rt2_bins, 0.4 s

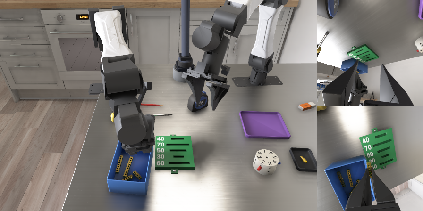R 442 -159 84, -6 30 -95, 15 95 29, 8. L 342 13 116, 44 -31 -84, 73 67 13, 56. Camera 943 -164 595, -78 4 -62, 6 100 -1

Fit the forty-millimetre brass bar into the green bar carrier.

0 108 169 128 192 115 193 255 143 105 117 93 94 80 66
